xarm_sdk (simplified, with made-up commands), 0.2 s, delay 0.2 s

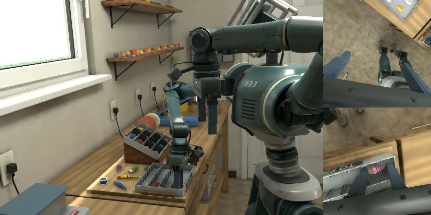R 354 -59 43, 8 19 -98, 35 91 21, 41. L 314 274 375, 0 0 -100, 0 -100 0, 110. Base. Camera 489 1078 603, -7 -97 -22, -100 9 -5
right.set_servo_cartesian([353.7, -58.6, 42.8, 168.0, 0.1, 158.7])
right.set_gripper_position(315)
left.set_servo_cartesian([313.9, 274.1, 375.2, 179.9, 0.0, 0.0])
left.set_gripper_position(850)
base.move(0.0, 0.0, 0.0)

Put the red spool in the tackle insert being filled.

right.set_servo_cartesian([354.0, -57.5, 47.9, 155.3, 0.0, 158.8])
left.set_servo_cartesian([313.8, 273.9, 375.4, 180.0, 0.0, 0.0])
